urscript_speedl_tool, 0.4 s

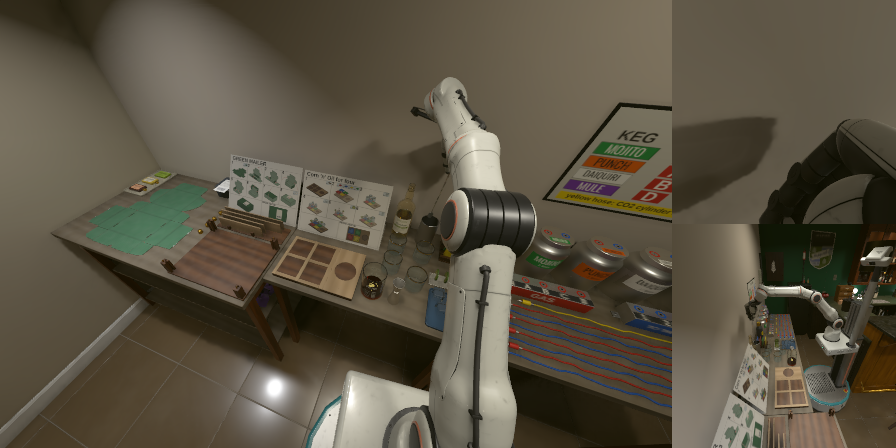R 418 416 731, 11 99 0, 86 -10 50, 0, tips 21 58 176, 33 74 178, 9 77 178, -14 58 90, -30 56 81. Base. Camera 817, 0 69 72, 100 0 0

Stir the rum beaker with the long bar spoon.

speedl(in_tool([-0.046, -0.131, -0.116, -0.01, 0.00, 0.07]), a=5)
rq_move(255)
set_thumb([0.000, 0.000, 0.000])
set_index([0.000, 0.000, 0.000])
set_middle([0.000, 0.000, 0.000])
set_ring([0.000, 0.000, 0.000])
set_little([0.000, 0.000, 0.000])
set_base([0.000, 0.000, 0.000])
